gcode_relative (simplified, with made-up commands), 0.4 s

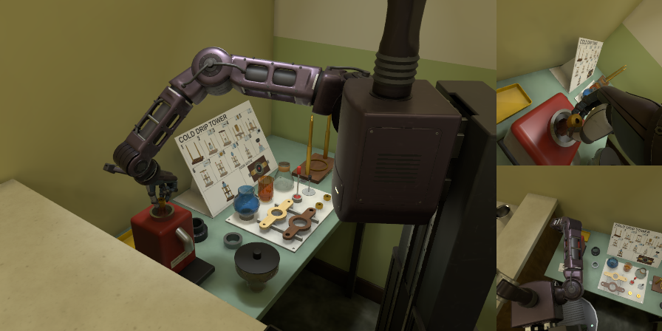R 530 -206 246, 0 1 -100, -33 -94 -1, 19, tips 13 22 105, 20 54 106, 5 54 106, -9 34 55, -18 33 50. Base. Camera 241 658 860, 6 -86 -50, -100 -7 0

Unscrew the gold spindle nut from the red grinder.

G91 G1 X0.0 Y-0.5 Z0.5 A0.0 B-0.1 C34.0 S2.9
M100 (thumb) 1.5 18.0 -5.9
M100 (index) -1.6 -6.9 -3.7
M100 (middle) -0.8 -5.9 -3.9
M100 (ring) 0.1 0.0 -2.1
M100 (little) -0.4 0.0 -2.1
